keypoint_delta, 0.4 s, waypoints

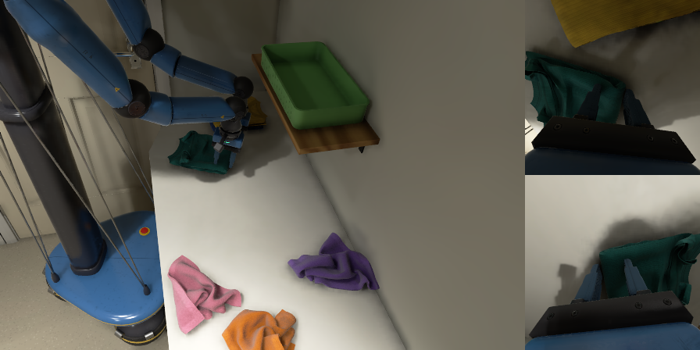R -67 918 1001, -14 99 2, -98 -14 15, 42. L -49 918 1119, -14 99 2, 98 14 -15, 42. Base. Camera 1759, 5 70 72, 100 -7 0

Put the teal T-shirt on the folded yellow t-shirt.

R499514500501500499501500499 L498513500502499500502500500 B500500500
